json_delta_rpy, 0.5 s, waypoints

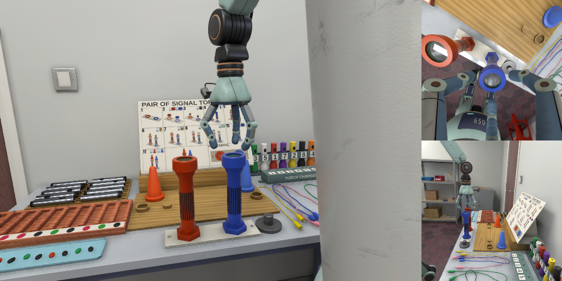R 368 2 231, 0 0 -100, -26 -97 0, 66, tips 0 -41 146, 36 20 147, -35 21 146. Base. Camera -134 303 351, 88 -43 -19, -45 -89 -3

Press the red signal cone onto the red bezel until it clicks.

{"arm": {"position": {"x": 116.0, "y": 50.6, "z": -11.6}, "rotation": {"roll": 0.1, "pitch": -0.1, "yaw": 30.6}, "thumb": {"thumb_x": 0.0, "thumb_y": -0.4, "thumb_z": -0.1}, "index": {"index_x": -0.1, "index_y": 0.0, "index_z": 0.1}, "middle": {"middle_x": 0.6, "middle_y": 0.3, "middle_z": 0.1}}, "base": {"forward": 0.1, "left": 0.0, "turn_left": 0.0}}
